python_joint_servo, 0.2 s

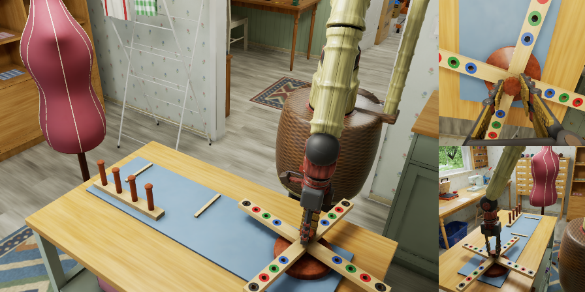R joints -13 15 47 89 0 28 -84, 525 129 101, 0 -1 -100, -99 -13 0, 34. Torso joints 387. Camera 1309 325 875, -72 -44 -54, -52 85 0
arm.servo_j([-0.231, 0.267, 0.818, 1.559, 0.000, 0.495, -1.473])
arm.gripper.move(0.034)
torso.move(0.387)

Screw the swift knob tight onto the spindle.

arm.servo_j([-0.230, 0.263, 0.820, 1.562, 0.004, 0.490, -1.007])
arm.gripper.move(0.020)
